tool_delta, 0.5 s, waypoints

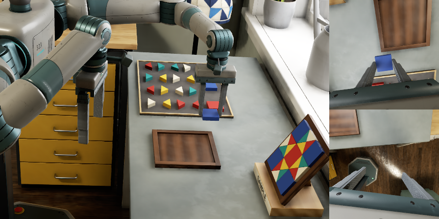R -133 740 1231, 0 100 0, -16 0 -99, 128. L 227 892 1630, 0 100 0, -100 0 -8, 55. Camera 967, 4 48 88, 100 -8 0

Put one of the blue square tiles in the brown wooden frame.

R500500500500500500500 L651533509500501501495
